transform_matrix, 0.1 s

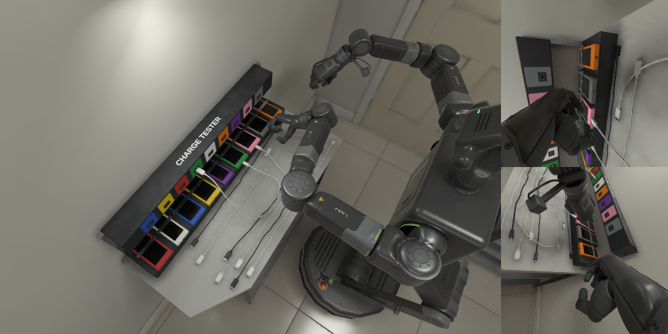R 521 -306 148, 16 -11 -98, 56 83 0, 5, tips 18 32 106, 18 62 108, 7 44 74, -10 41 66, -21 39 59. L 559 -26 101, 27 65 -71, -92 39 0, 12, tips 17 -28 106, 17 -66 108, 7 -43 74, -10 -40 66, -22 -39 59. Base. Camera 268 551 1049, 27 -39 -88, -83 -56 -1
right matrix: -0.812 0.560 0.163 0.521 0.550 0.828 -0.106 -0.306 -0.195 0.004 -0.981 0.148; gripper: 0.005; thumb: 0.018 0.032 0.106; index: 0.018 0.062 0.108; middle: 0.007 0.044 0.074; ring: -0.010 0.041 0.066; little: -0.021 0.039 0.059
left matrix: -0.278 -0.921 0.273 0.559 -0.653 0.390 0.650 -0.026 -0.705 0.003 -0.710 0.101; gripper: 0.012; thumb: 0.017 -0.028 0.106; index: 0.017 -0.066 0.108; middle: 0.007 -0.043 0.074; ring: -0.010 -0.040 0.066; little: -0.022 -0.039 0.059
base: 0.000 0.000 0.000

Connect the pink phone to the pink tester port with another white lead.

right matrix: -0.812 0.560 0.163 0.521 0.550 0.828 -0.106 -0.306 -0.194 0.004 -0.981 0.148; thumb: 0.018 0.032 0.107; ring: -0.010 0.041 0.065; little: -0.021 0.039 0.060
left matrix: -0.168 -0.973 0.161 0.554 -0.689 0.232 0.687 -0.025 -0.705 0.004 -0.709 0.074; ring: -0.010 -0.040 0.065; little: -0.021 -0.040 0.059
